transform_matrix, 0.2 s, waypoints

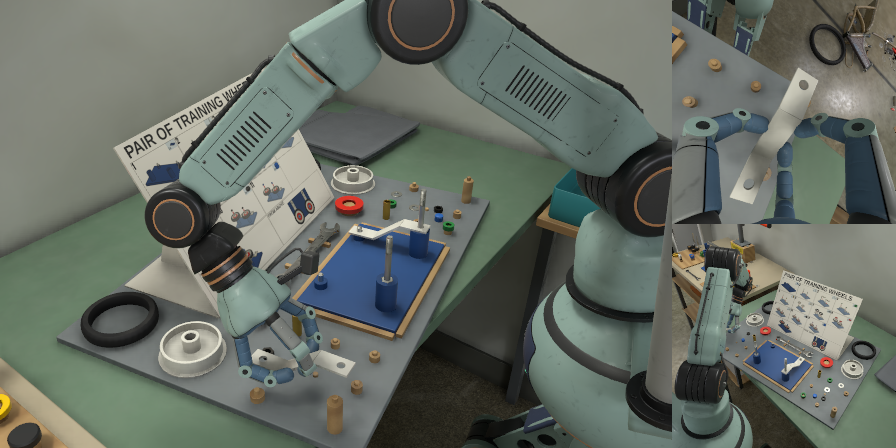R 300 303 76, -63 1 -78, 1 100 1, 28, tips 0 -26 133, 16 11 132, -16 11 132. Base. Camera 35 789 644, 35 -77 -53, -91 -42 0
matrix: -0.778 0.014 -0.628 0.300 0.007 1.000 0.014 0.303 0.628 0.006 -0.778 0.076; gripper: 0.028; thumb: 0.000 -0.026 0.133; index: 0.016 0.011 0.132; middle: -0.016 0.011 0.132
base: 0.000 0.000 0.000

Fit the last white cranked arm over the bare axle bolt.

matrix: -0.777 0.013 -0.630 0.304 0.007 1.000 0.012 0.257 0.630 0.005 -0.777 0.093; gripper: 0.012; thumb: 0.000 -0.020 0.130; index: 0.015 0.005 0.130; middle: -0.014 0.004 0.129
